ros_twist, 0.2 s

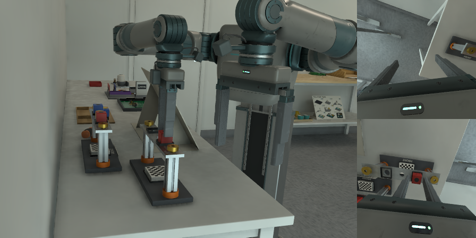R 670 24 174, 0 0 -100, 60 80 0, 46. L 773 301 212, 0 0 -100, -23 -97 0, 128. Base. Camera 1401 563 427, -80 -55 -24, -57 82 5

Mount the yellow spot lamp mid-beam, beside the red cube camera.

right_twist: {linear: {x: -0.064, y: -0.097, z: 0.072}, angular: {x: 0.02, y: -0.02, z: -0.04}}
right_gripper: {position: 0.052}
left_twist: {linear: {x: 0.000, y: 0.000, z: 0.000}, angular: {x: 0.00, y: 0.00, z: 0.00}}
left_gripper: {position: 0.128}
cmd_vel: {linear: {x: 0.000, y: 0.000}, angular: {z: 0.00}}
